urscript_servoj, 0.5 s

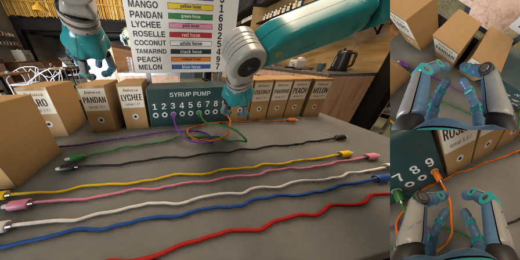R joints 77 58 -88 111 -139 88 75, 532 -313 100, 55 -43 -71, -83 -20 -52, 32, tips 0 -23 123, 23 0 124, 0 23 124, -23 0 123. L joints 105 29 -97 83 -121 72 68, 629 75 220, 73 17 -66, 67 -38 64, 25, tips 0 19 123, 19 0 123, 0 -19 123, -20 0 124. Torso joints 446. Base. Head -20 27. Camera 163 -32 248, 83 -31 -46, -35 -94 0
servoj([1.3504, 1.0038, -1.5446, 1.9438, -2.4180, 1.5443, 1.3021]) # right
rq_move(190) # right
set_thumb([0.000, -0.023, 0.123]) # right
set_index([0.023, 0.000, 0.124]) # right
set_middle([0.000, 0.023, 0.124]) # right
set_ring([-0.023, 0.000, 0.123]) # right
servoj([1.8321, 0.5068, -1.6953, 1.4461, -2.1195, 1.2609, 1.1823]) # left
rq_move(204) # left
set_thumb([0.000, 0.019, 0.123]) # left
set_index([0.019, 0.000, 0.123]) # left
set_middle([0.000, -0.019, 0.123]) # left
set_ring([-0.020, 0.000, 0.124]) # left
set_torso([0.446])
set_base([0.000, 0.000, 0.0000])
set_head([-0.3555, 0.4783])

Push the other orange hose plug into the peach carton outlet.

servoj([1.2840, 1.1786, -1.5051, 1.8612, -2.3104, 1.5653, 1.4081]) # right
servoj([1.8300, 0.5059, -1.6965, 1.4458, -2.1214, 1.2598, 1.1840]) # left
set_middle([0.000, -0.020, 0.124]) # left
set_ring([-0.019, 0.000, 0.124]) # left
set_torso([0.447])
